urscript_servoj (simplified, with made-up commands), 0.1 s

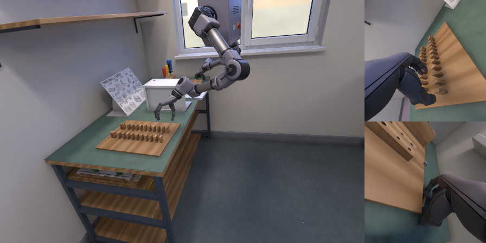R joints -9 33 77 12 -30 10, 416 -570 800, 4 -27 -96, 99 -11 7, 15, tips 15 24 108, 23 65 110, 5 44 74, -11 40 66, -27 37 59. L joints -52 24 122 -39 -55 60, 200 446 899, -5 40 -92, -90 -42 -13, 65, tips 15 -6 124, 24 -87 125, 5 -87 125, -14 -86 122, -36 -87 109. Torso joints 559. Base. Camera -416 1291 1417, 45 -76 -47, -88 -46 -11
right: servoj([-0.1552, 0.5690, 1.3390, 0.2029, -0.5213, 0.1672])
right: rq_move(214)
right: set_thumb([0.015, 0.024, 0.108])
right: set_index([0.023, 0.065, 0.110])
right: set_middle([0.005, 0.044, 0.074])
right: set_ring([-0.011, 0.040, 0.066])
right: set_little([-0.027, 0.037, 0.059])
left: servoj([-0.9049, 0.4190, 2.1294, -0.6796, -0.9617, 1.0431])
left: rq_move(81)
left: set_thumb([0.015, -0.006, 0.124])
left: set_index([0.024, -0.087, 0.125])
left: set_middle([0.005, -0.087, 0.125])
left: set_ring([-0.014, -0.086, 0.122])
left: set_little([-0.036, -0.087, 0.109])
set_torso([0.559])
set_base([0.000, 0.000, 0.0000])

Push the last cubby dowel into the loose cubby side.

right: servoj([-0.1540, 0.5650, 1.3343, 0.1975, -0.5181, 0.1694])
right: rq_move(218)
right: set_thumb([0.016, 0.023, 0.108])
right: set_index([0.023, 0.064, 0.110])
right: set_ring([-0.012, 0.040, 0.066])
left: servoj([-0.9064, 0.4230, 2.1306, -0.6776, -0.9633, 1.0454])
left: rq_move(82)
left: set_thumb([0.015, -0.007, 0.124])
left: set_ring([-0.014, -0.087, 0.122])
left: set_little([-0.037, -0.087, 0.109])
set_base([0.000, 0.000, 0.0004])
